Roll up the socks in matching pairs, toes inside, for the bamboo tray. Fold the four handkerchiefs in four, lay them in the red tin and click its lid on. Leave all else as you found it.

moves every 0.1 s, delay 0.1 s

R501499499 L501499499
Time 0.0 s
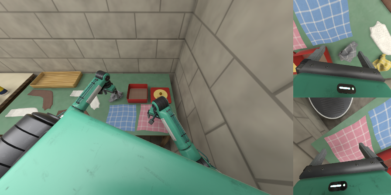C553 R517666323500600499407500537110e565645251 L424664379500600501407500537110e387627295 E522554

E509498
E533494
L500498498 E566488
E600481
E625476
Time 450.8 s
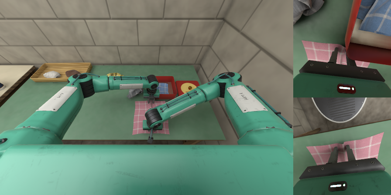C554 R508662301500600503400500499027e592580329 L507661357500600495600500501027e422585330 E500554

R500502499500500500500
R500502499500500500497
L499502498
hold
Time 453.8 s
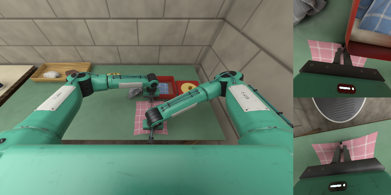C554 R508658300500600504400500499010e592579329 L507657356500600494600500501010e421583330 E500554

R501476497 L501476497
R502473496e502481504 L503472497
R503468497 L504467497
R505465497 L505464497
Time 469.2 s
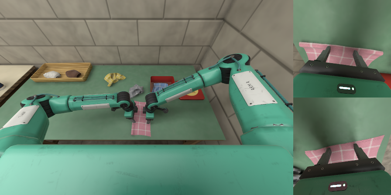C554 R502662324491600500497499400076e588562334 L478661327519598500505499600076e379594306 E500554

hold
L500502499500500500497
L500502499500500500490
hold
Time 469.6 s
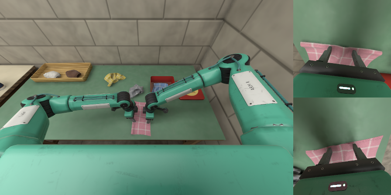C554 R502662324491600500497499400070e588562334 L478661327519598500505499600068e379594306 E500554

R500501499501500500494 L500502499500499500503
hold
hold
R501502500
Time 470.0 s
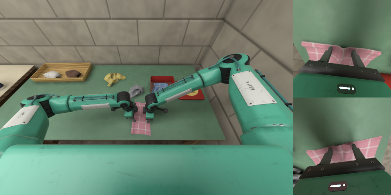C554 R502662323491600500497500400064e587562334 L478661327519598500504499600064e379594306 E500554

R501502500500500500494 L500502499500500500495
hold
R501501500501500500497 L500503499
R501502499501500500490 L500503499500500500497
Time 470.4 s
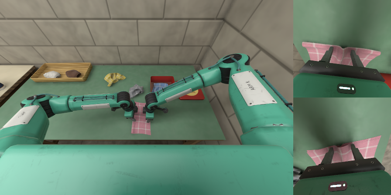C554 R502662324492600499497499400058e588562334 L478661327519598500504499600059e379594306 E500554

hold
R500502499500500500509 L500502499
hold
hold
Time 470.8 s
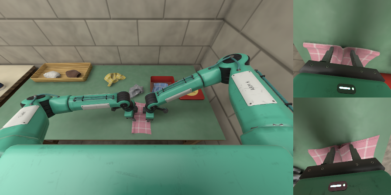C554 R502662324492600500497500400053e588562334 L478661327519598500504499600056e379595306 E500554

R501501499501500500495 L500502499500500500496
R501502499
L500503499
hold
